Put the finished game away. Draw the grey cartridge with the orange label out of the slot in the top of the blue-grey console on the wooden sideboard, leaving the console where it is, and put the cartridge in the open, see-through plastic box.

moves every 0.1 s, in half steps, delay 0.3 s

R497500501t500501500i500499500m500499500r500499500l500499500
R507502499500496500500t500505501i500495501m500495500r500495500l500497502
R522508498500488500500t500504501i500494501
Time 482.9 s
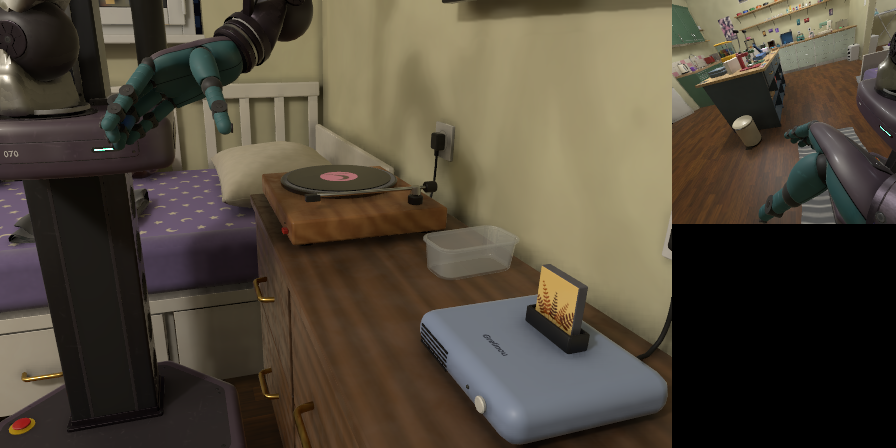C519 R457520385502563423400500497096t515488623i521606624m504606625r487607622l472604602e432420443

R544514495498476499500t500505501m500495500r500495500
R564522493499464497500t500505501m500500501r500497500l500497502
R578526491499456497500t500511502i500496501m500499500
R586528491499452497500t500501500i500499500m500498500
R586530491499452497500t500498500i500501500
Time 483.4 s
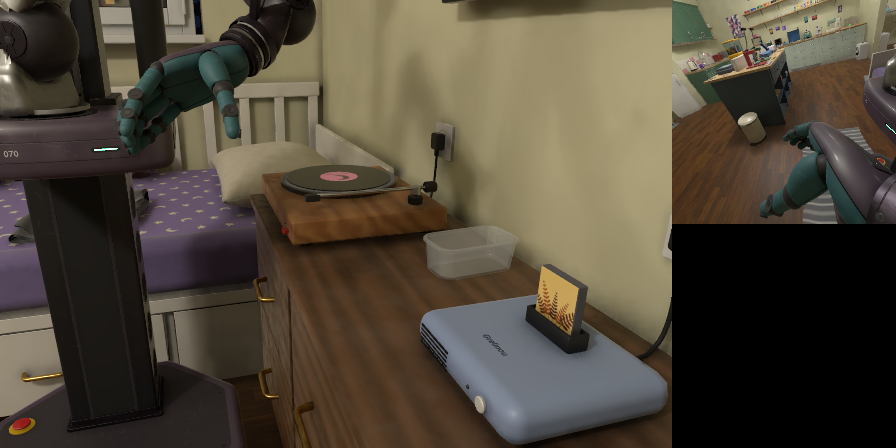C519 R462521385508563423401500489092t515493624i521599625m504601625r488601622l472601604e433421443

R583530492499450497500t500495499
R581530491499450497500i500501500
R578530491499450497500
R578528491498450496500
R576528492498450496500e526518508
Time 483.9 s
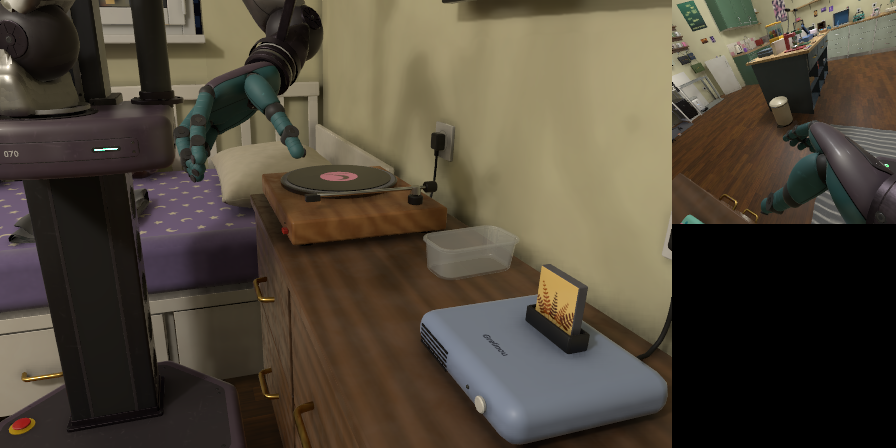C519 R480527383534562429409501458089t515495625i521600626m504599625r488600622l472599605e439424444

R576528492498450496500
R576528492498452499500
R576530492498452499500
R577530490499450497500
R577530490499450497500
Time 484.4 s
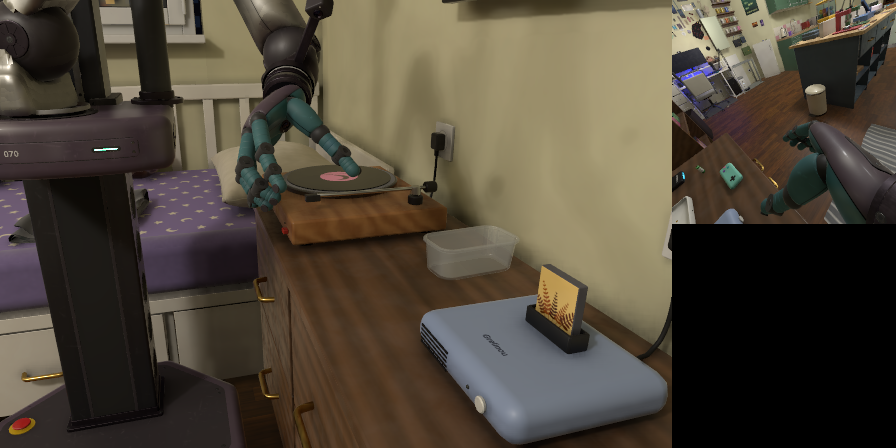C519 R499534382559560446431502427090t515494624i521599626m504599625r488600622l472599605e445428444

R577530490499450497500
R577530490499452497500
R576532492499450497500
R577532493499450497500
R578532491499450497500
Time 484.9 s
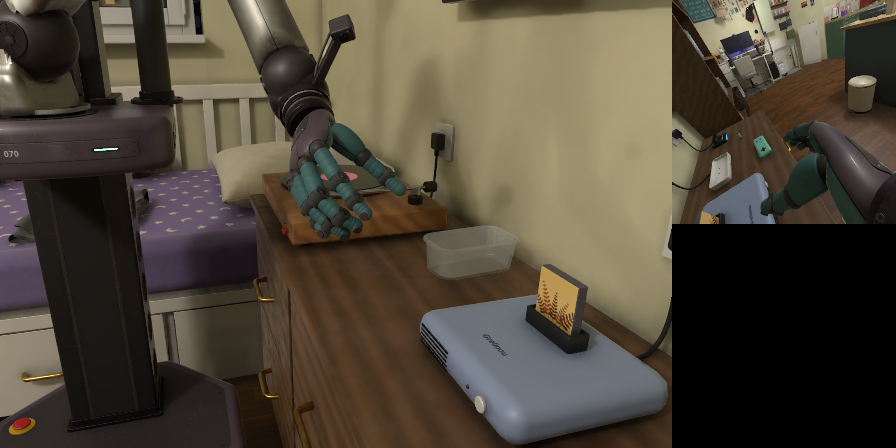C519 R514539381573559466457502410090t515494624i521599626m504599625r488600622l472599605e450432442

R580534492498452496500
R583534492498452496500
R585536495498450496500
R588536495499450497500
R584536497499452497500
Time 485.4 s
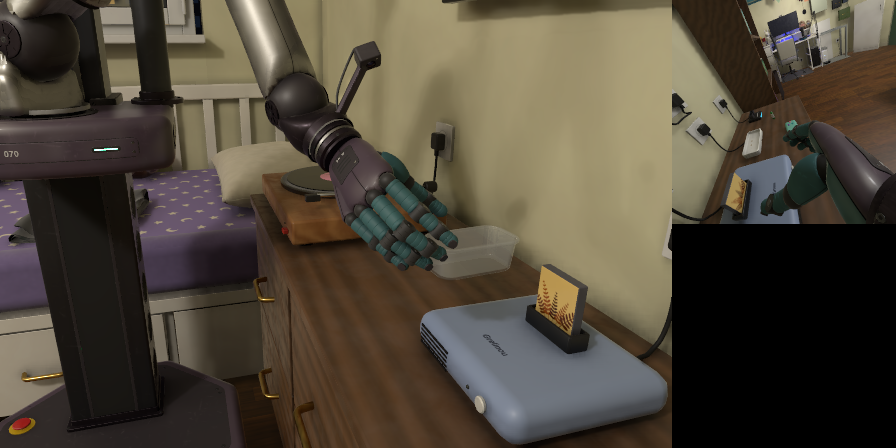C519 R530546380581558492489501401090t515494624i521599626m504599625r488600622l472599605e455439434

R580536497499458497500e515558426
R569532500499468497500e517556445
R560530504499480497500e521552471
R545522505
R529516505
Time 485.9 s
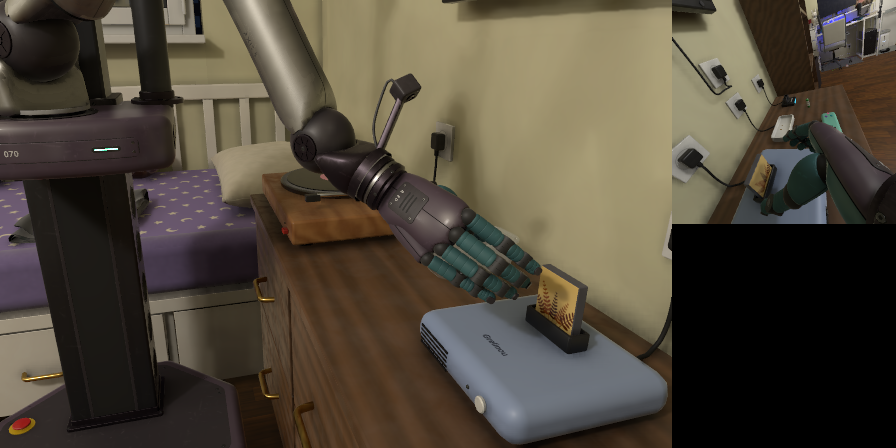C519 R548554381580557518521501402090t515494624i521599626m504599625r488600622l472599605e459449418

hold
R505502503
hold
hold
hold
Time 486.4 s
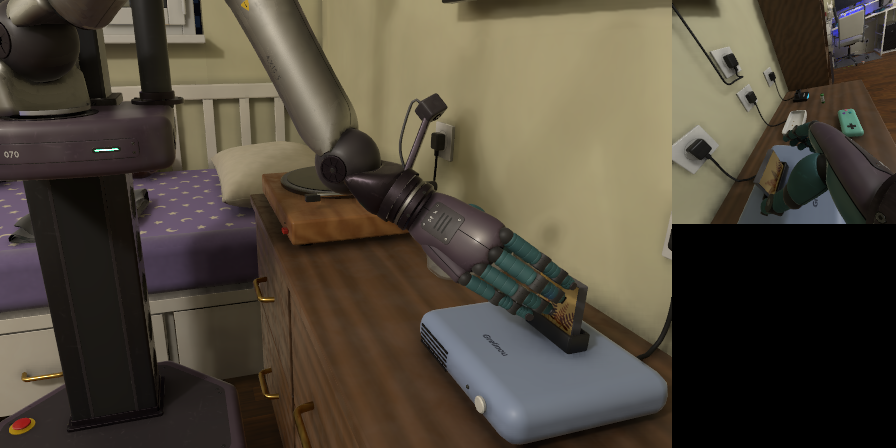C519 R555559382579557523528500404090t515494624i521599626m504599625r488600622l472599605e462457415

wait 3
R496496502
hold
hold
R497496501
hold
hold
R499500502t500501500m500499500r500499500l500501500
R510508503t500505500i500496500m500495500r500495500l501498501
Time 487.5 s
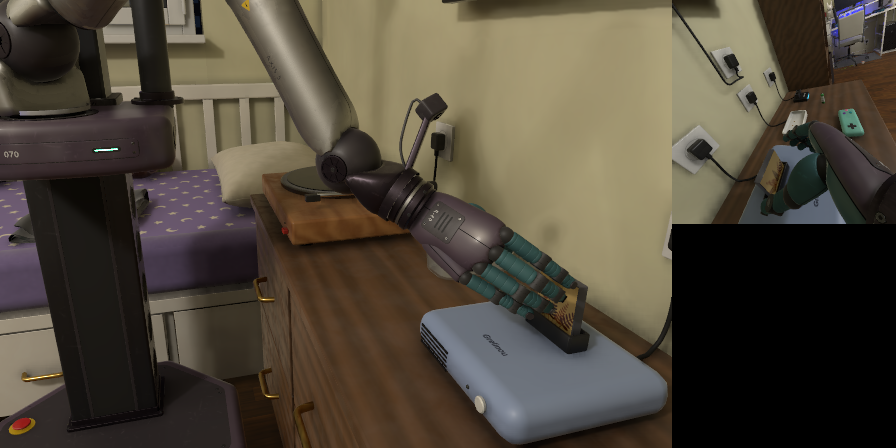C519 R555558382579557523527500404090t515494624i521599626m504599625r488600622l472599605e463457415

R525518505l501497501
R537528507i500496500l500497501
R541532509t500507501i500497500m500498500
R536526509t500501500i500501500m500500499
R527520509t500499500i500500499m500500499l501498501
R518512505i500501500m500501500l501498501
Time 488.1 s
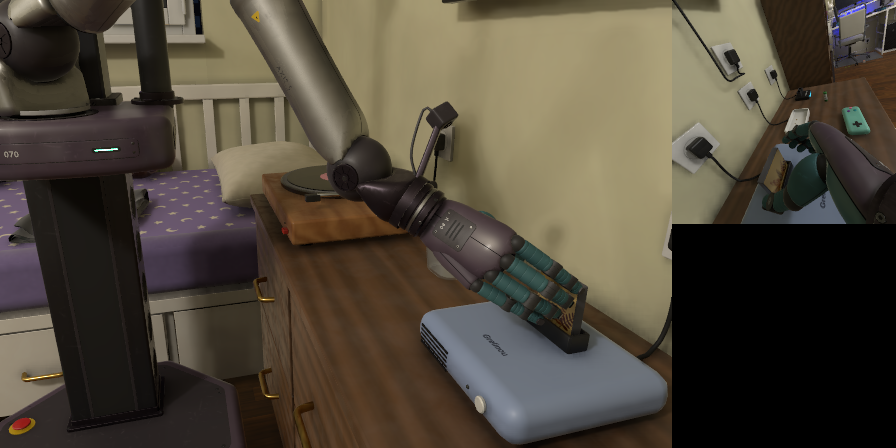C519 R559561383579557523528500404080t515500625i521594626m504594625r488595622l472596606e465460415

R511506504
Rl500501500
hold
hold
R497498501
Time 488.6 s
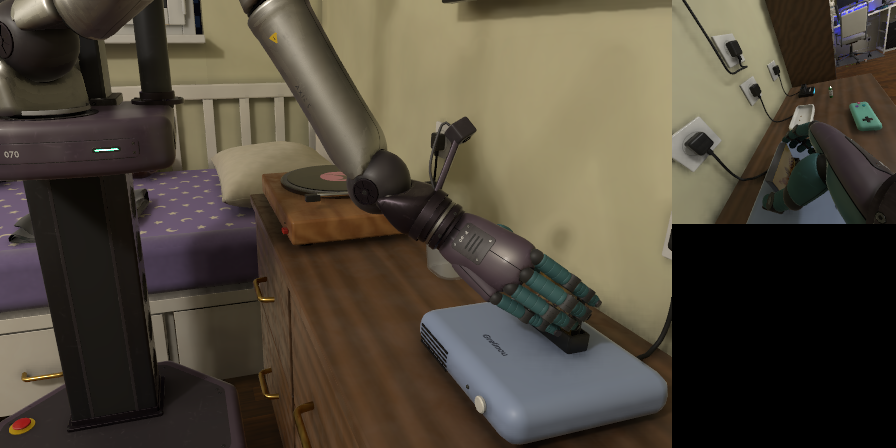C519 R565565384579557523528500404080t515500625i521595626m504595625r488595622l473594607e468466417

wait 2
Rt500510500i500489500m500488500r500488500l500490502
Rl500489502
Rt500510500i500490500m500488500r500489500
Rt500509500i500491500m500495500r500495500l500494500
Rt500509500i500496500m500498500l500498500
Rt501522498i500491499m500494499
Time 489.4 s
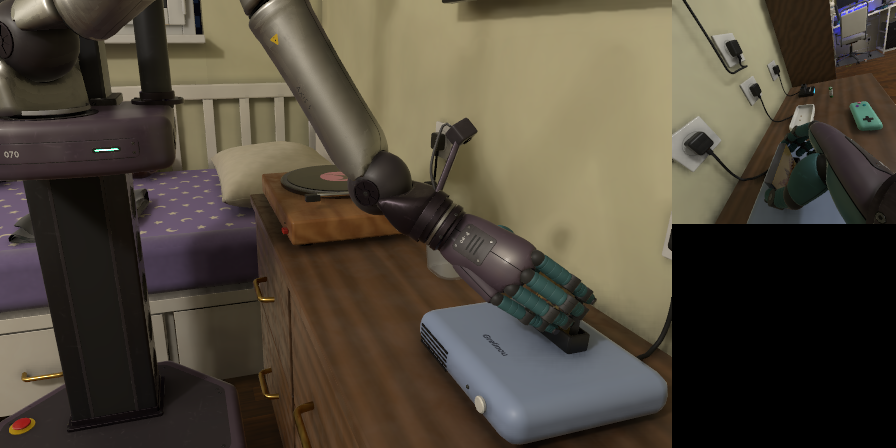C519 R565565384579557523527500404062t515508625i521585626m504585625r488583622l473585609e468466417

Rt502533494i499485498m500491498
hold
R497492501t502532493i499480497m500486497r500497500l500497500
R497484501r500496500
R497472501
R499460502i500480498m501486498
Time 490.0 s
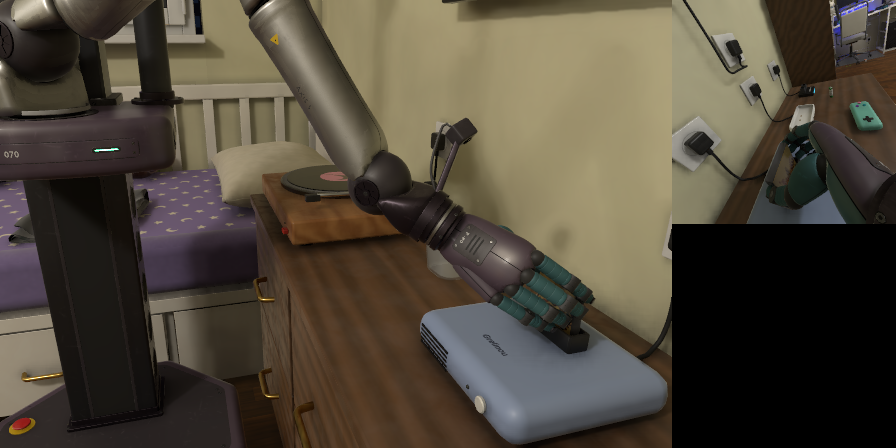C519 R565565384579557523528500404059t515512625i521586625m504586625r488581622l473583609e468466417

R499450506500498500500
R497442517499496502500
R496444532497488501500
R494450547494478503500e478458502
R493462561491466504500e475466488
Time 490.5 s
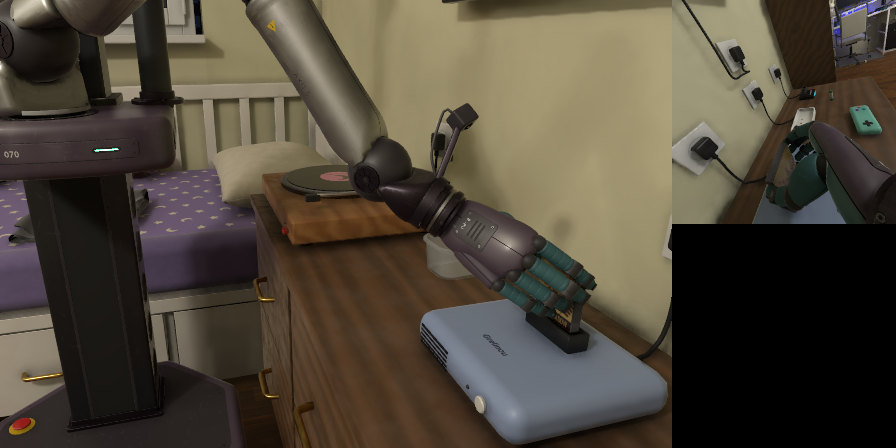C519 R565559384579557523528500404059t515511624i521585625m504585625r488577622l473580609e466460418

R493472569490458506500
R493482577488454505500
R494486579488452505500
R494490579488452505500
R493492577488452505500
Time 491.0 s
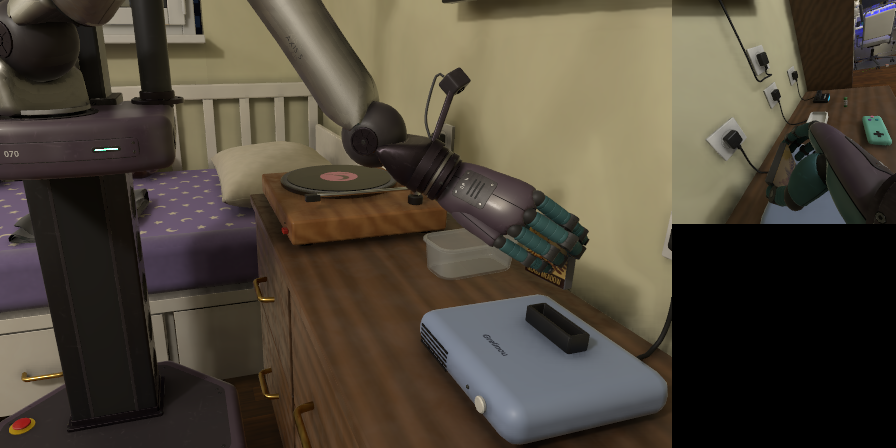C519 R564552393573560532542497409059t515511624i521585625m504585625r488577622l473580609e462454417

R494494575487452507500
R494496575487452507500
R494498575489452507500
R494500575490452506500e476534433
R495500573490454506500e474548423
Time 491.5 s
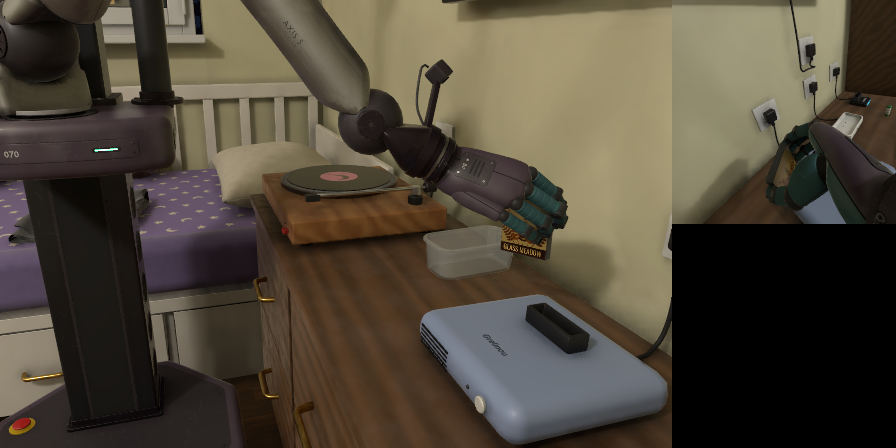C519 R562550411555567550572492431059t515511624i521585625m504585625r488577622l473580609e456453407

R498498565489458503500e480550434
R499498559487460502500e501528478
R498500561487458502500e524502527
R496506569488456505500e542484568
R493508577489452507500e549482583
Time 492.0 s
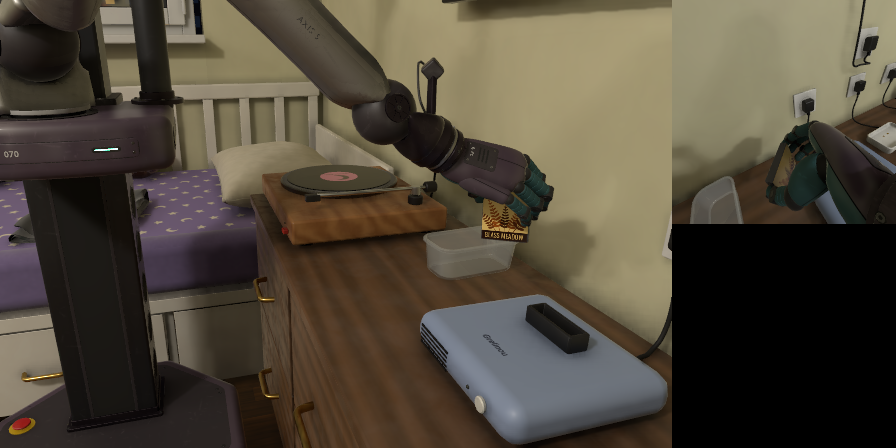C519 R561551425536572559589492455059t515511624i521585625m504585625r488577622l473580609e452459396

R492510578486452508500
R492510578486452508500
R491512580486452508500
R493514581487452507500
R495516582487454507500
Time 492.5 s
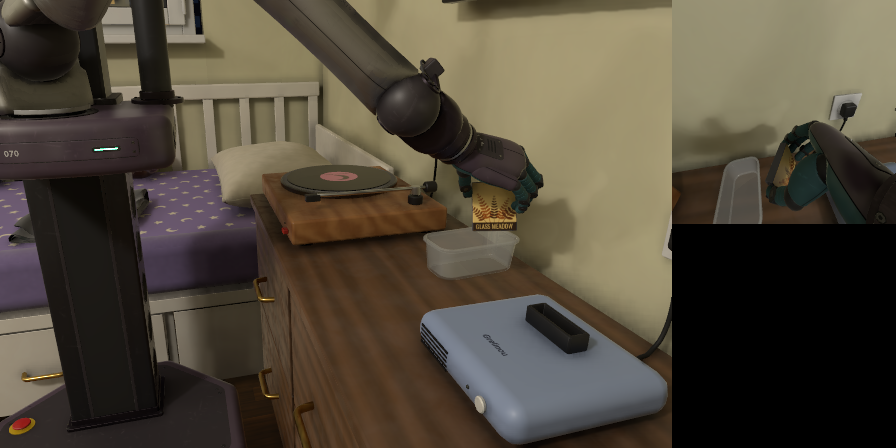C519 R560553440514578561599492488059t515511624i521585625m504585625r488577622l473580609e460457409

R495516578488456505500
R496516571490462506500
R494516559493468505500
R496514548494476503500e520526530
R496508532495484502500
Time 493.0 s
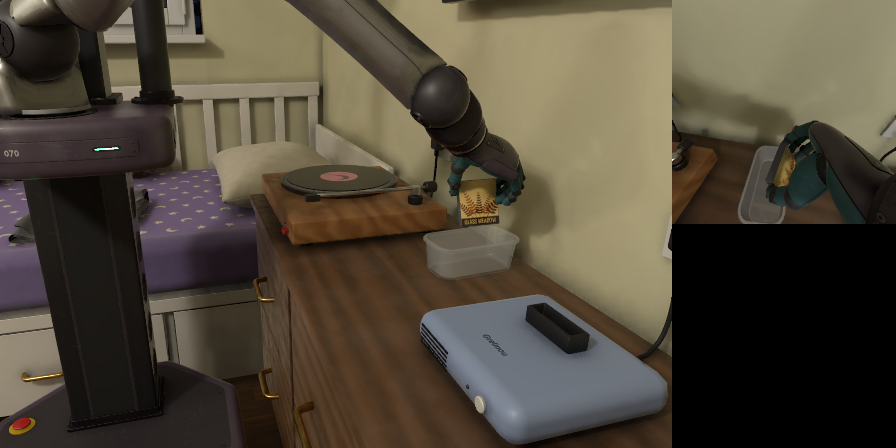C519 R558556454493583555598497517059t515511624i521585625m504585625r488577622l473580609e466460420

R497506521497490501500
hold
R499500506
hold
hold
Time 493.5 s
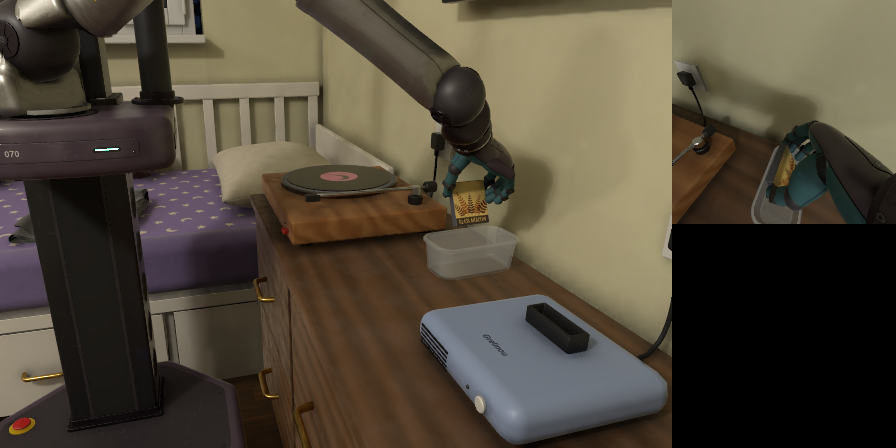C519 R557559463482585549594500534059t515511624i521585625m504585625r488577622l473580609e470464426

R497518505493500496500
R496538507483500493500
R496556511474500490500
R495562513466498487500
R496566516462498486500
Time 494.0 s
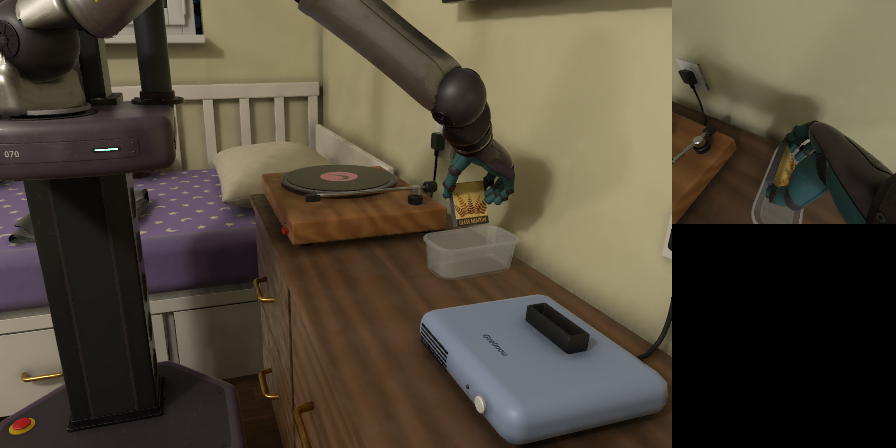C519 R557560464482586548594500535059t515511624i521585625m504585625r488577622l473580609e471464427

R494568515460498485500
R493566512466498487500
R494558510474498490500e512522523
R496544507483500493500e510522510
R497530505
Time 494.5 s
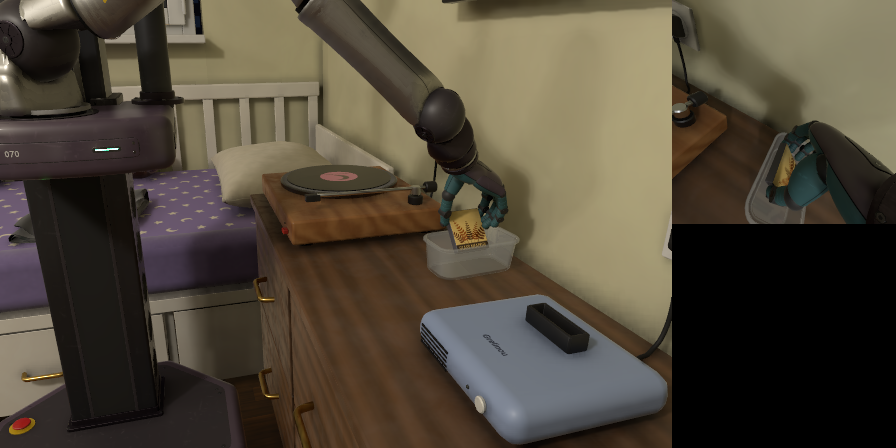C519 R557574465490596526593500536059t515511624i521585625m504585625r488577622l473580609e472465433

R497516501
hold
R498500499500500500500
hold
hold
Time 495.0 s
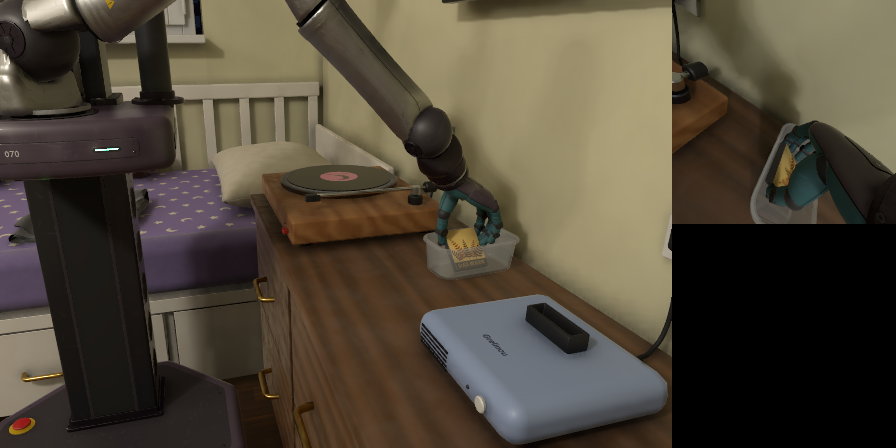C519 R557582466494598517593500536059t515511624i521585625m504585625r488577622l473580609e474468436

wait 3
R498500499
hold
hold
Rt500516498i500490499m500493499
Rt499500500i500499500m500499500
Rt500498500i500502500m500502500r500502500l500502500
Rt500497500i500504500m500504500r500505500l500505500
Rt500490500i500510500m500510500r500515500l500513499
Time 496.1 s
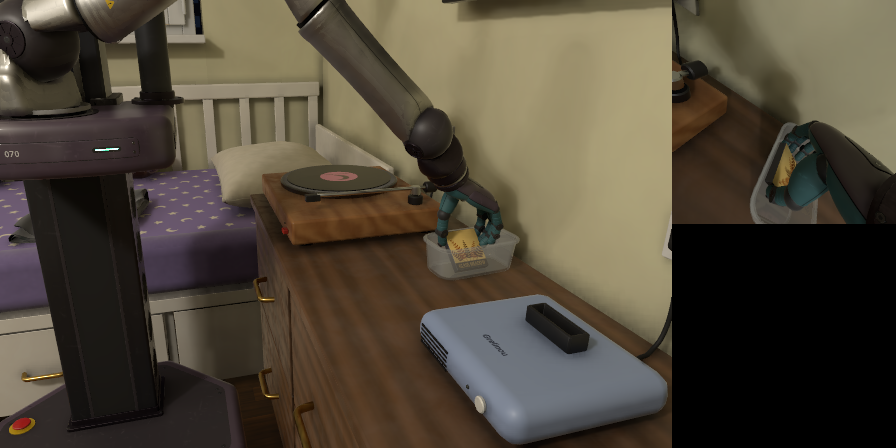C519 R557582466494598517593500536059t515511624i521585625m504585625r488577622l473580609e474469436

Ri500509500m500509500r500514500l500510499
Rt500494500i500503500m500503500
Rt500499500l500503499
Rt500502500
Ri500499500l500501500e503500527
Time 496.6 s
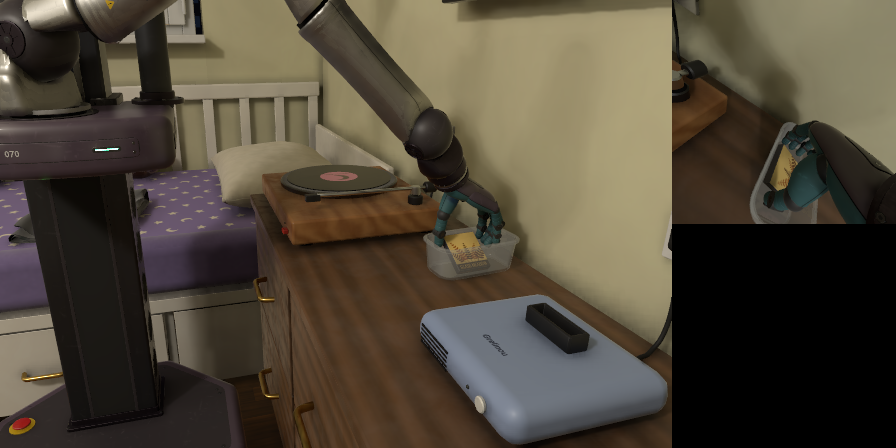C519 R557582466494598517593500536078t515501624i521594625m504594625r488590622l472591608e474469436

Re505498544
Re504498558
R499498502e504500562
Rl500501500e504504566
Re502506570
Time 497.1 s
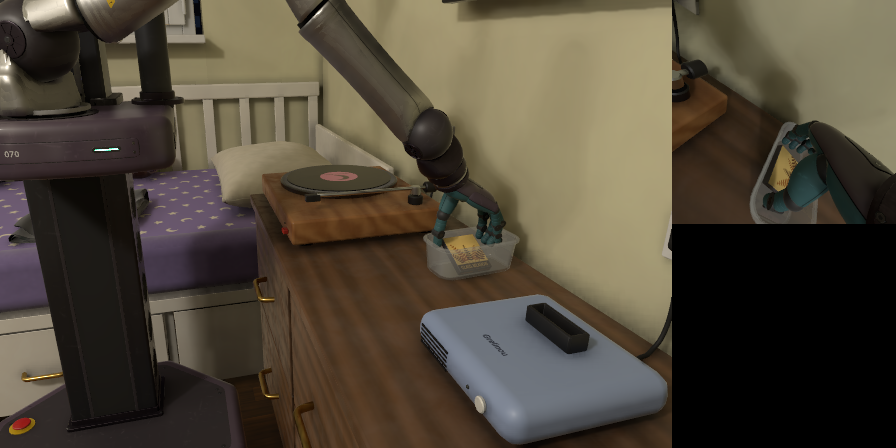C519 R557582466493598517593500536077t515501624i521593625m504593625r488593622l472594608e474468441

R497486501
R497466501e492486546
R496442500498500495500e482460520
R493422501499502486500e473438499
R491418500499504477500
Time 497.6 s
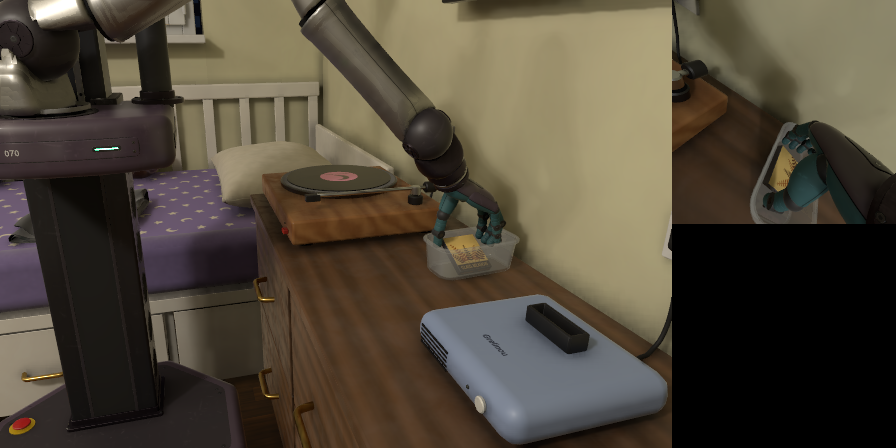C519 R557582466493598517593500536077t515501624i521593625m504593625r488593622l472593608e475468450

R488428500500506468500
R484442500497506464500e470444451
R481452501497506464500e472454480
R478456502496506463500e476462523
R478456502496506459500
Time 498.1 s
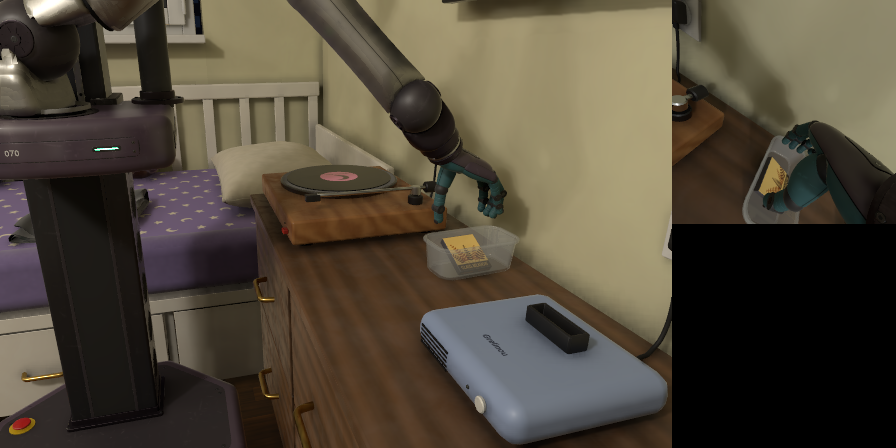C519 R557569466505598517593490534077t515501624i521593625m504593625r488593622l472593608e469456449

R479454497495508456500
R475452495497510452500
R472452493495510451500
R465456492495510451500
R462456494495510451500
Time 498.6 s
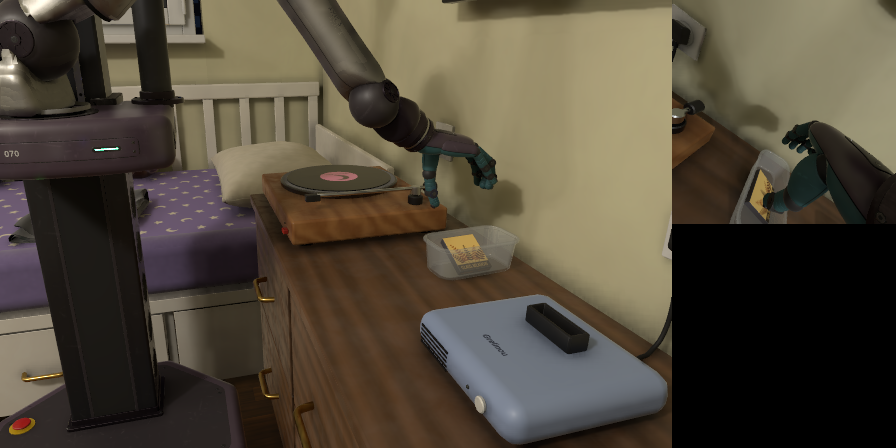C519 R554559466531594515589466531077t515501624i521593625m504593625r488593622l472593608e464448452

R460462493497508457500
R462468494497508464500
R471480495498504476500
R483488497499502486500
hold
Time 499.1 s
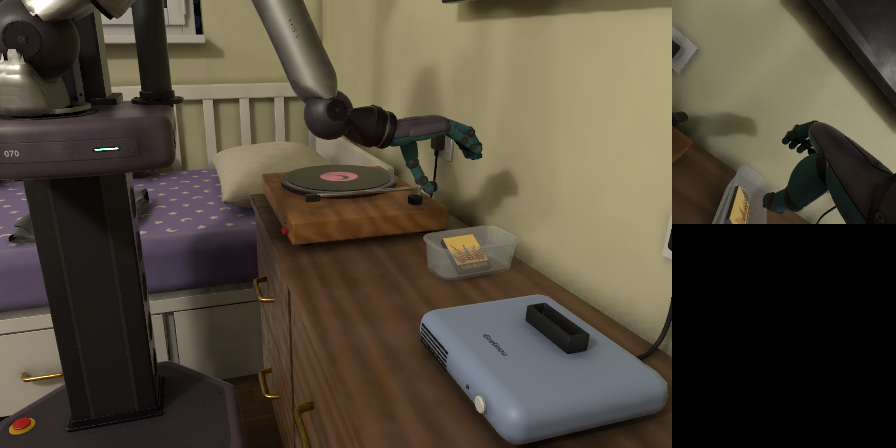C519 R548550465560579510575439527077t515501624i521593625m504593625r488593622l473593608e461447461

R497498501
hold
hold
hold
hold
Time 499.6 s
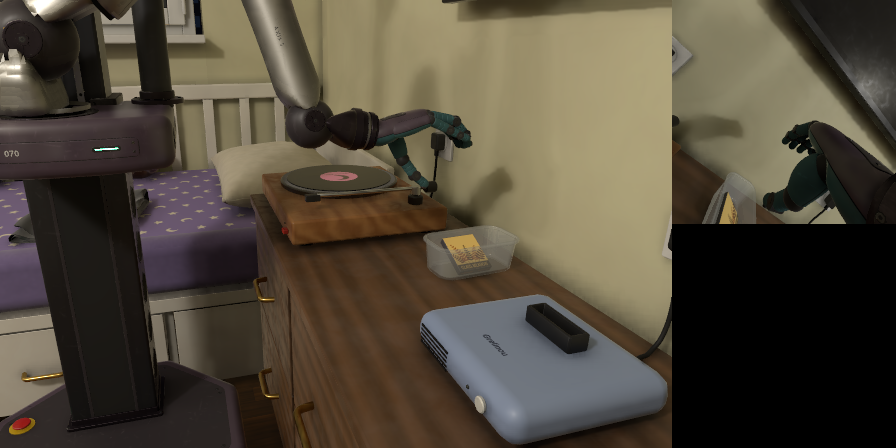C519 R545547464569572508568432526077t515501624i521593625m504593625r488593622l473593608e462447463

hold
hold
hold
hold
hold
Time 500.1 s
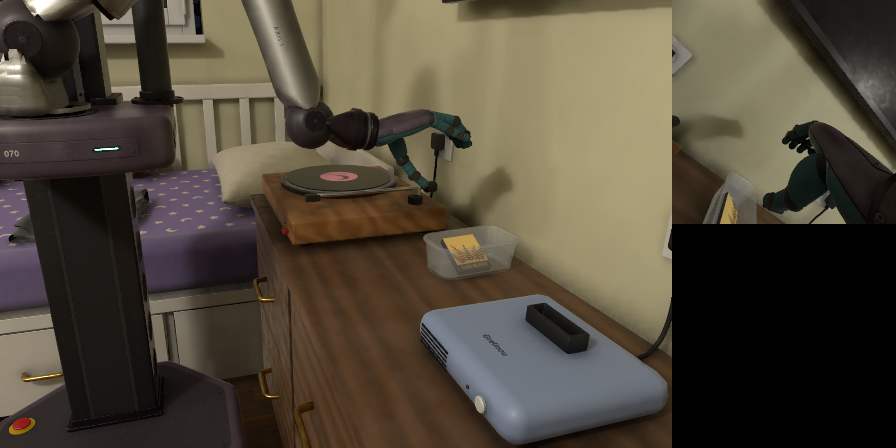C519 R545547465569572508568432526077t515501624i521593625m504593625r488593622l473593608e462447463

hold
hold
hold
hold
hold
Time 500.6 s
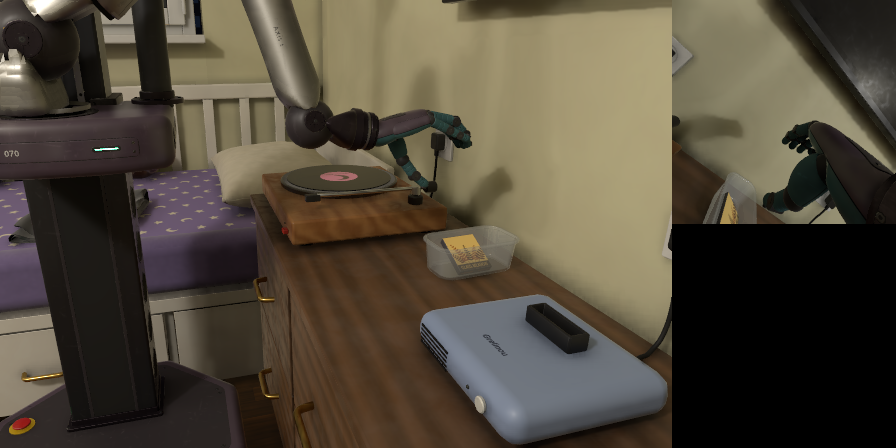C519 R545547465569572508568432526077t515501624i521593625m504593625r488593622l473593608e462447463

done
